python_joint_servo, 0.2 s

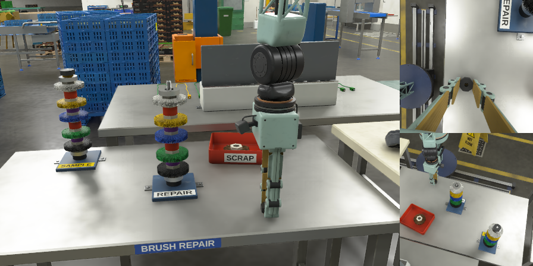R joints -20 50 124 1 6 -64, 611 217 29, 0 0 -100, 99 -10 0, 40. Torso joints 160. Camera -149 468 505, 93 -10 -35, -12 -99 -2
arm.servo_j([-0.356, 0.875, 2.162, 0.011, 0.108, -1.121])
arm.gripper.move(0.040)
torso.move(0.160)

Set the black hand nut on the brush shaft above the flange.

arm.servo_j([-0.356, 0.871, 2.163, 0.010, 0.110, -1.128])
arm.gripper.move(0.030)
